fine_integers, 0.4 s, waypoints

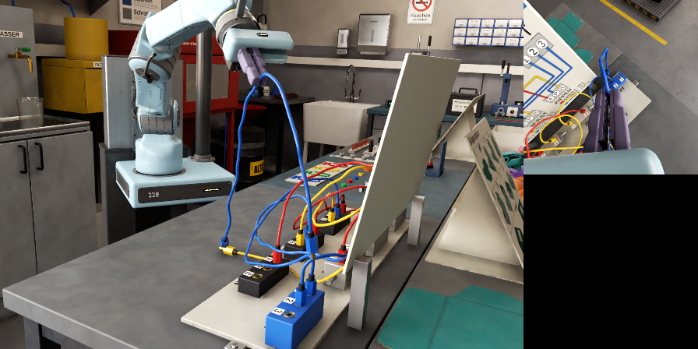R 870 -51 365, 78 0 -63, -1 -100 0, 3. Camera 1506 -349 393, -87 43 -24, 43 90 4
87011,-5062,36504,-28320,103,-13589,335

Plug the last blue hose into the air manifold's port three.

75276,-11214,36899,-30785,2888,-7564,47
